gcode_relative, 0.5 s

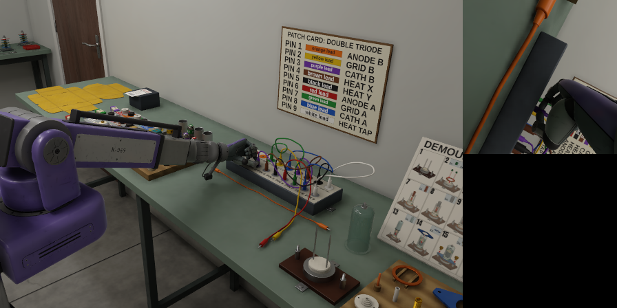R 774 -75 58, 41 -87 -27, 91 42 0, 0, tips 17 38 104, 19 56 103, 7 32 70, -8 29 65, -17 31 57. Base. Camera -298 -803 708, 70 56 -43, 63 -78 1

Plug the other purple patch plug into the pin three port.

G91 G1 X-0.3 Y0.1 Z-2.4 A0.0 B0.0 C0.0 S0.2
M100 (thumb) -0.9 -0.6 1.0
M100 (index) -0.3 -1.2 -1.2
M100 (ring) 0.0 0.1 -1.2
